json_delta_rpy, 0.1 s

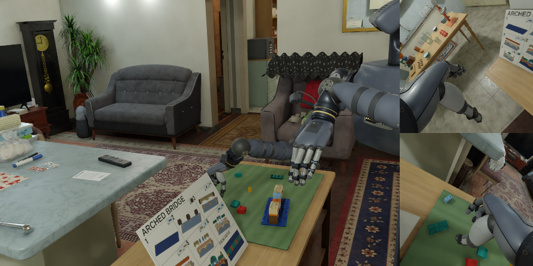R 593 -351 131, 11 7 -99, 60 -80 1, 34, tips 15 13 124, 15 81 125, 6 44 74, -10 40 66, -21 39 60. L 532 161 396, 0 0 -100, -91 -42 0, 96, tips 15 12 123, 21 -106 124, 4 -106 125, -13 -107 122, -28 -104 102. Base. Camera 1082 935 792, -31 -90 -29, -94 35 -6

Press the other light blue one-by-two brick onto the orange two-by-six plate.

{"right": {"position": {"x": 19.7, "y": -15.5, "z": -11.8}, "rotation": {"roll": 1.2, "pitch": -2.7, "yaw": -3.9}}}
